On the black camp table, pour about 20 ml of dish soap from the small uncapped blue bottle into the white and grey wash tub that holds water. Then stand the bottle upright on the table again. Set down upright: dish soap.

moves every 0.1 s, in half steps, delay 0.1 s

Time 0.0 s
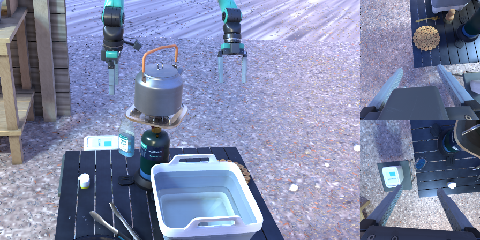C529 R455660582502600498498498400080e453549620 L564659612508588453401500484080e550577695

hold
B500500497
B499499489
B499499478
B498498467
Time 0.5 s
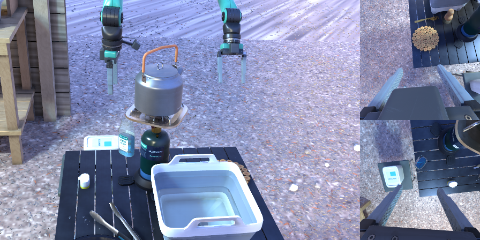C529 R453660582502600498497498400080e452550620 L563659612507588453401500485080e550577695

B498497457
B497497447
B496497438
B496496431
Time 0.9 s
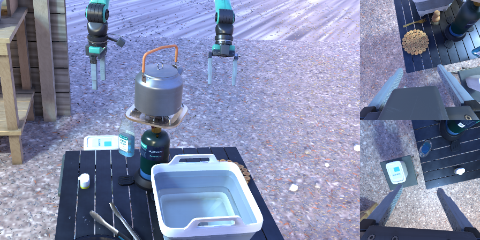C529 R440660589502600498485498401080e443549627 L553659606502588452400500496080e549577690

B496495425
B496495421
B495496418
B495496416
